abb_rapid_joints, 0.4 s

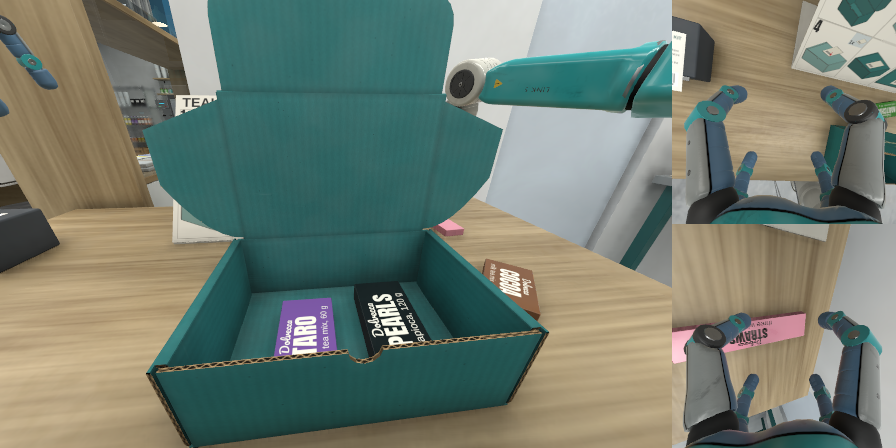R joints 72 39 -50 58 -118 75 -111, 686 -267 80, 39 4 -92, 72 -63 28, 95, tips 0 -53 123, 55 0 123, 0 55 123, -54 0 123. L joints 87 93 -64 126 -84 75 24, 431 318 235, 38 -11 -92, 78 -50 38, 102, tips 0 58 123, 58 0 123, 0 -58 123, -58 0 123. Torso joints 367. Base. Head -4 24. Camera 170 -7 212, 91 -7 -41, -7 -100 0
T_ROB_R: MoveAbsJ [71.9,38.9,-50.4,58.4,-117.7,75.0,-111.4], vmax, fine, tool0;
T_ROB_R: g_MoveTo 94.6;
T_ROB_R: Set_thumb [0.0,-53.4,123.5];
T_ROB_R: Set_index [54.6,0.0,123.2];
T_ROB_R: Set_middle [0.0,54.6,123.2];
T_ROB_R: Set_ring [-54.1,0.0,123.2];
T_ROB_L: MoveAbsJ [86.6,93.0,-64.4,126.3,-83.9,74.8,24.4], vmax, fine, tool0;
T_ROB_L: g_MoveTo 101.9;
T_ROB_L: Set_thumb [0.0,57.7,123.1];
T_ROB_L: Set_index [57.7,0.0,123.2];
T_ROB_L: Set_middle [0.0,-57.6,123.0];
T_ROB_L: Set_ring [-57.8,0.0,123.1];
Set_torso [367.2];
Set_base [0.0,0.0,0.0];
Set_head [-4.2,24.1];

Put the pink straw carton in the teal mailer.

T_ROB_R: MoveAbsJ [68.9,37.5,-51.8,56.9,-118.8,70.6,-112.1], vmax, fine, tool0;
T_ROB_R: g_MoveTo 66.9;
T_ROB_R: Set_thumb [0.0,-44.6,123.5];
T_ROB_R: Set_index [35.0,0.0,123.2];
T_ROB_R: Set_middle [0.0,35.0,123.2];
T_ROB_R: Set_ring [-34.5,0.0,123.1];
T_ROB_L: Set_thumb [0.0,58.1,122.9];
T_ROB_L: Set_index [56.9,0.0,122.8];
T_ROB_L: Set_middle [0.0,-57.1,123.3];
T_ROB_L: Set_ring [-57.8,0.0,122.8];
Set_base [-0.1,0.0,0.0];
